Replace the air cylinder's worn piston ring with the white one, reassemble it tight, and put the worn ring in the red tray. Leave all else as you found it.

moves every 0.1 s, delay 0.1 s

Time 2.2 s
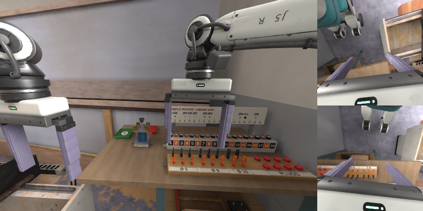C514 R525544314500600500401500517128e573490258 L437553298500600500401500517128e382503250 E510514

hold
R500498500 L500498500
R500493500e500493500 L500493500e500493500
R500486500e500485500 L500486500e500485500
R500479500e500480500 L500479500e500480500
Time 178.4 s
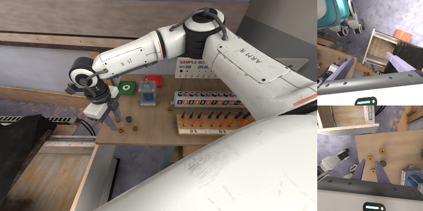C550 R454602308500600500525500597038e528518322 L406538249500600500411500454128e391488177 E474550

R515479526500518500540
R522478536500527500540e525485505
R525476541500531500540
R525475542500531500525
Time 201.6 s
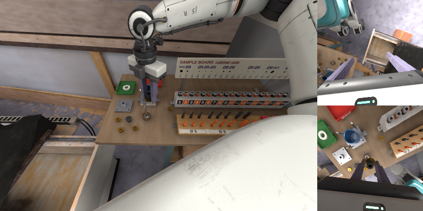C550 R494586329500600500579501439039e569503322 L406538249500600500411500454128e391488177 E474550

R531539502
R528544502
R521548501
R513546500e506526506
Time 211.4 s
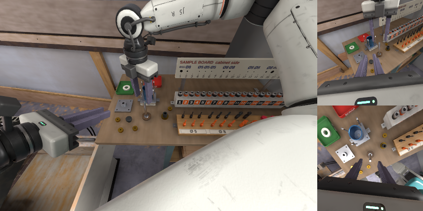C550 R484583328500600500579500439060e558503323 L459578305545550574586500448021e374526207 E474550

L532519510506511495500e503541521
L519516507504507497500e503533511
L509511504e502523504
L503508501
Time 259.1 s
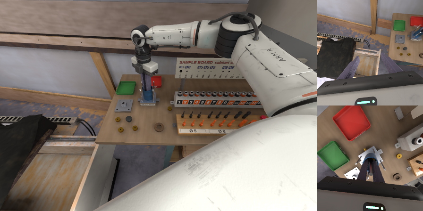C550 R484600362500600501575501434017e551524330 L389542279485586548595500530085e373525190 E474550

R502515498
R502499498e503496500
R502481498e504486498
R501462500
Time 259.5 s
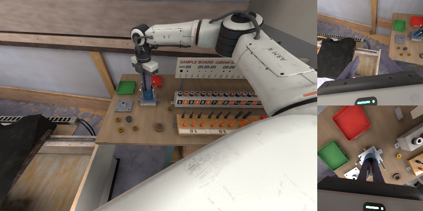C550 R485598360501600500575499434016e552520328 L389542279485587548595500530085e374524188 E474550

R500455500
R500457500
R499462499499499500540
R493474497499496500540
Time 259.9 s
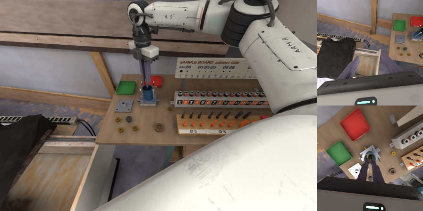C550 R485579360500600500576500434016e552513326 L389542279485587548595500530085e374524189 E474550

R485489495500492500540
R472506491500484500540
R461518488500478500540
R456523486500475500540
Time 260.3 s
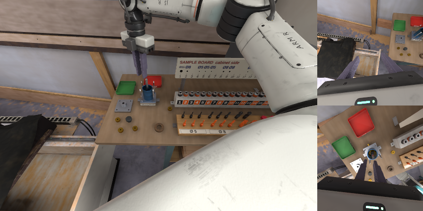C550 R476577357500600499586500449046e541514325 L389542279485587548595500530085e374524189 E474550

R455523485501474500540
R456522485501475500536
R459521486501477500500
R470523490500483501500
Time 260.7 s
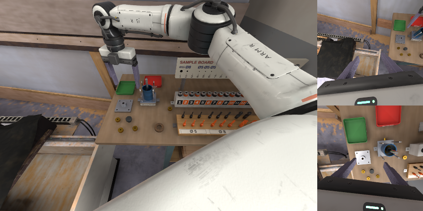C550 R456587350501600499599499485112e523520320 L389542279485587548595500530085e374524189 E474550

R481526494500489501500
R491535498
R497541500
R500534501
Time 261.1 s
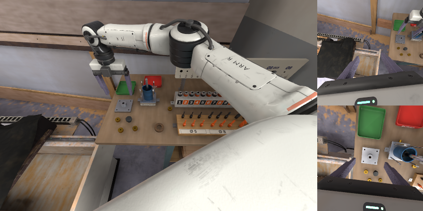C550 R449600348500600499600500499112e518529318 L389542279485587548595500530085e374524189 E474550

R500521500
R500510500
R500503500500499500500
hold
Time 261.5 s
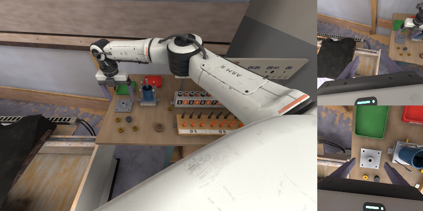C550 R449608348500600500600500499112e518532318 L389542279485587548595500530085e374524189 E474550

hold
hold
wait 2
R500505500
R500511500
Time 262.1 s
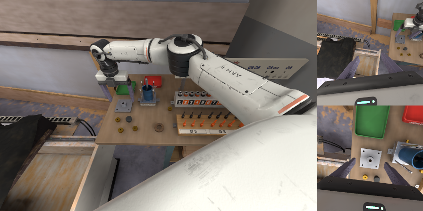C550 R449609348500600500600500500112e518532318 L389543279485587548595500530085e374524189 E474550

R500520500501500500500
R500524500
R500520499
R500514500
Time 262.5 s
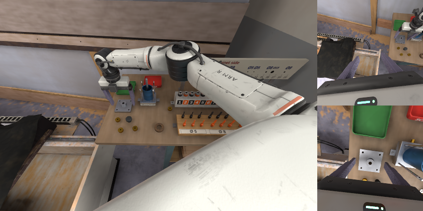C550 R449617347500600500600500500112e517537318 L389543279485587548595500530085e374524189 E474550

R500509500
R500507500
R500504501
hold
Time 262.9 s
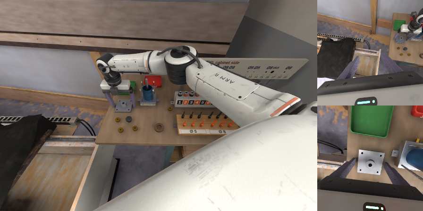C550 R449621348500600500600500500112e517538318 L389543279485587548595500530085e374524189 E474550

hold
R500500499500500500460
R500500500500500500460
R500500501500500500460
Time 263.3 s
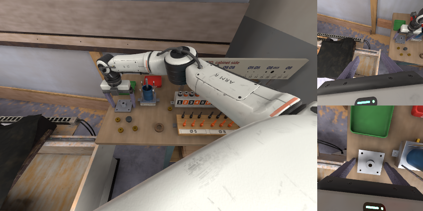C550 R449621348500600500600500500112e517538318 L389543279485587548595500530085e374524189 E474550

hold
R500500499
R500500499500500500460
R500500500500500500490
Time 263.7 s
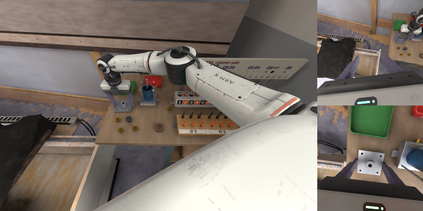C550 R449621348500600500600500500091e517538318 L389543279485587548595500530085e374524189 E474550

R500500500500500500490
R500500500500500500490
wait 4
R500493500
R500485500
R500473500
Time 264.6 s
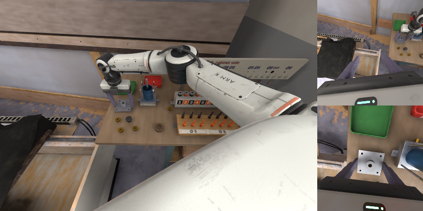C550 R449618347500600500600500500091e517537318 L389543279485587548595500530085e374524188 E474550

R500463500
R500457500
R500457499
R500457500
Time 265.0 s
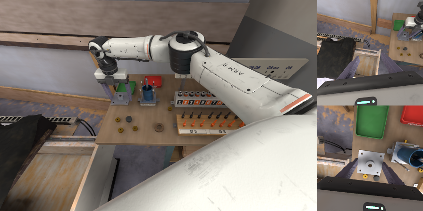C550 R449598347500600500600500500091e519528319 L389543279485587548595500530085e374524188 E474550

R501457501
R507458502
R515460505
R528467509
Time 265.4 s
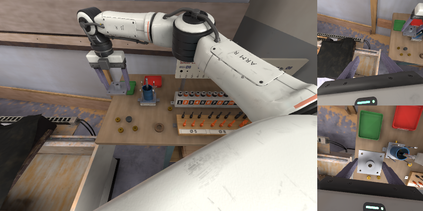C550 R453583349500600501600500500091e522519319 L389543279485587548595499530085e374524189 E474550

R539477512
R544486515
R545490516e541491510
R544493515e539493507
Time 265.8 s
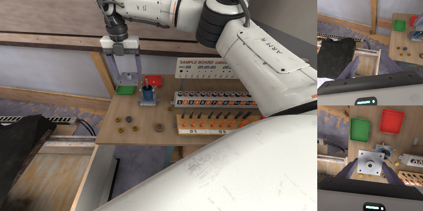C550 R470575355500600500600500500091e539514324 L389543279486587548595499530085e374524188 E474550

R541494513499501500500e535496505
R530498509
R519501506
R509505503
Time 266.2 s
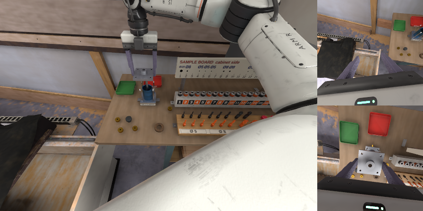C550 R484574360499600500600501499091e551513326 L389542279485587548595500530085e374524189 E474550

R502506501
hold
hold
hold
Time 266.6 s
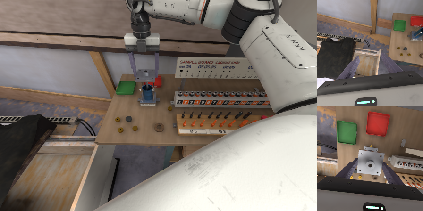C550 R485576360500600500600500499091e552513326 L389542279485587548595500530085e374524189 E474550

R500502500
R500506500501500500500
R500509500
R500508500
R501504500
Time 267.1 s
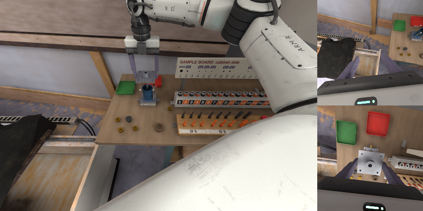C550 R485579360500600500600500499091e552515327 L389542279485587548595500530085e374524189 E474550

hold
R500499500
hold
R500501500
R500507499
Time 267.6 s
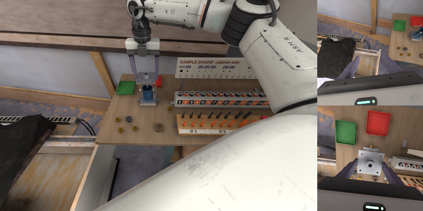C550 R485580360500600500600500499091e552515327 L389542279485587548595500530085e374524189 E474550

R500514499
R500518500
R500517500
R500513500
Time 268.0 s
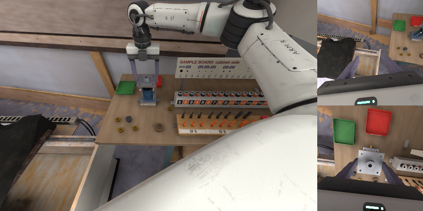C550 R485587360500600500600500499091e553518328 L389542279485587548595500530085e374524189 E474550

R500509500
hold
hold
R500499500
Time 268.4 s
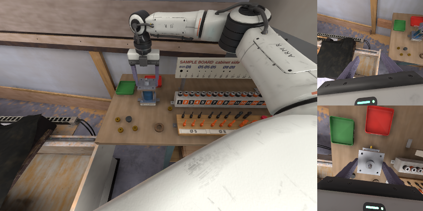C550 R485590360500600500600500499091e553520328 L389542279485587548595500530085e374524189 E474550

hold
hold
R500503500
R500507500
R500510500
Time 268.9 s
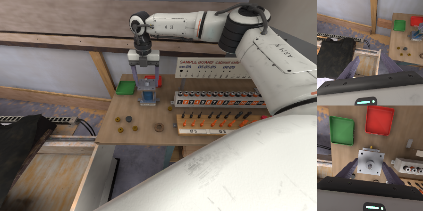C550 R485592360500600500600500499091e553521328 L389542279485587548595500530085e374524189 E474550

R500509500
R500505499
hold
R500502500
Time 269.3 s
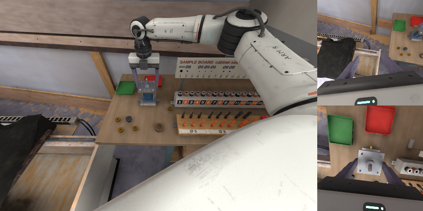C550 R485594360500600501600500499091e553521328 L389542279485587548595500530085e374524189 E474550

hold
R500503500500500500515
hold
hold
hold
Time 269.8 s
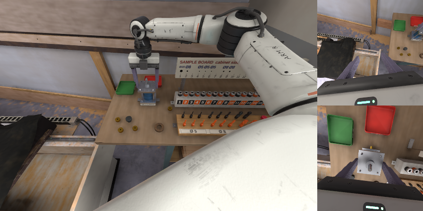C550 R485594360500600500600500499091e552522328 L389542279485587548595500530085e374524189 E474550

hold
hold
hold
hold
R500495500
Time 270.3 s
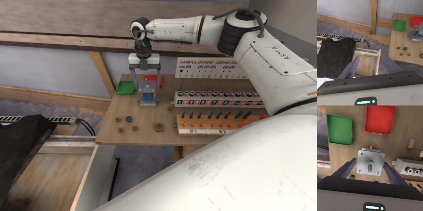C550 R485595360500600500600500499106e553522328 L389542279485587548595500530085e374524189 E474550

R500488500
R500479500
R500474498500499500460
R498477493500493500460
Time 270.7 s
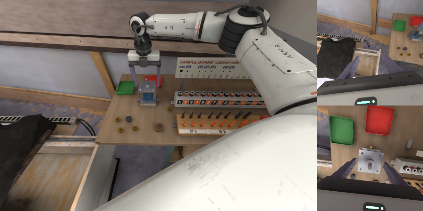C550 R485588360500600501600500499106e553518328 L389542279485587548595500530085e374524189 E474550

R496486486500485500460
R493494476500472500500
R491500466500460499460
R489502461500454499472
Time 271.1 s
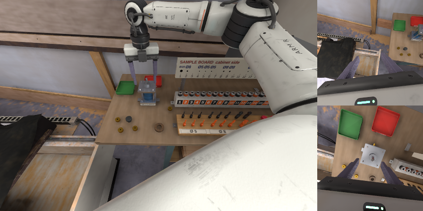C550 R483583352500600501595500531066e554516327 L389542279485587548595500530085e374524189 E474550

R488502459499453499500e498497499
R489502459499453500500
R489502459499452500500
R489502459499452500500
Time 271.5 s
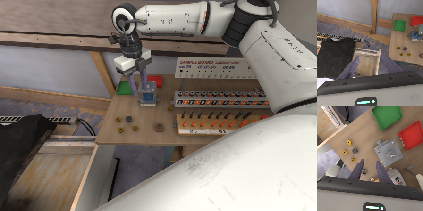C550 R478584334500600501551499586046e552516327 L389542279485587548595500530085e374524189 E474550

R488502460499452499500
R489501461500454500500
R490502464500458500500
R492508473499468500500
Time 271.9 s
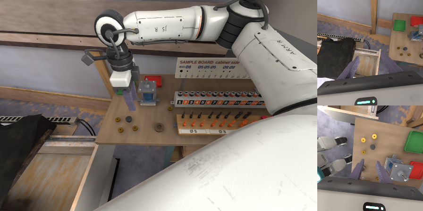C550 R473584317500600501482499598046e547517327 L389542279485587548595500530085e374524189 E474550

R495517483499480500500
R498530492499491500500
R500540498e496517502
R500545500e497519502
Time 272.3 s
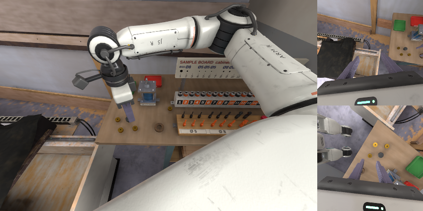C550 R471594310500600500457500590046e544523327 L389542279485587548595500530085e374524189 E474550

R500543501
R500532500
R500520500
R500509500
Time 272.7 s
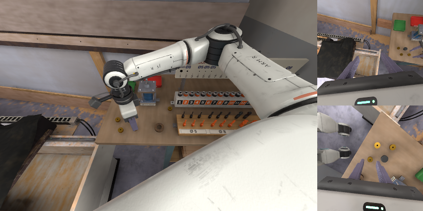C550 R471610310500600500458500591046e543530328 L389542279485587548595500530085e374524189 E474550

hold
hold
hold
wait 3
R500506500
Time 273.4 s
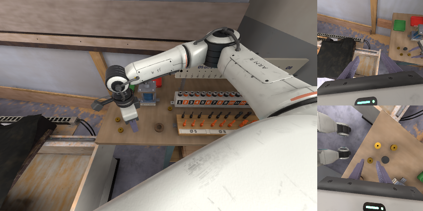C550 R471612310500600500458500591046e543531328 L389542279485587548595500530085e374524189 E474550

R500513501
R500516500
R500515500
R500511500
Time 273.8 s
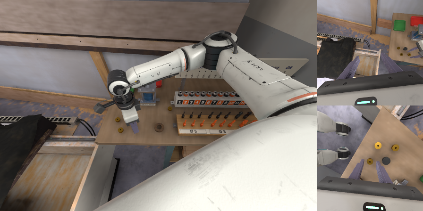C550 R471617310500600500458500591046e543534328 L389542279485587548595500530085e374524189 E474550

R500508500
hold
hold
R500500500500499500460
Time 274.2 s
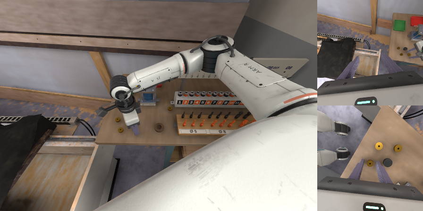C550 R471620310500600500458500591046e543535328 L389542279485587548595500530085e374524189 E474550

R500500500500499500460
R500500500500500500460
hold
R500500500500500500470
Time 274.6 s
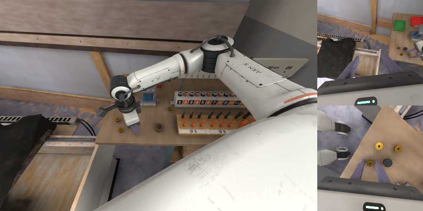C550 R471620310500600500457500590025e542535328 L389542279485587548595500530085e374524189 E474550

hold
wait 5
R500497500
R500494500
R500492500
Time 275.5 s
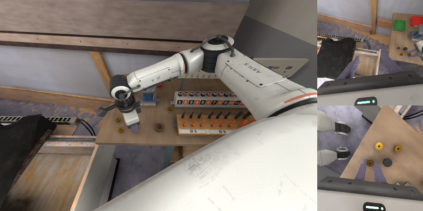C550 R471619310500600500457500590025e543535328 L389542279485587548595500530085e374524189 E474550

R500492501500499500500
R503491505500494500500
R506487511500487500500
R511478520500475500500
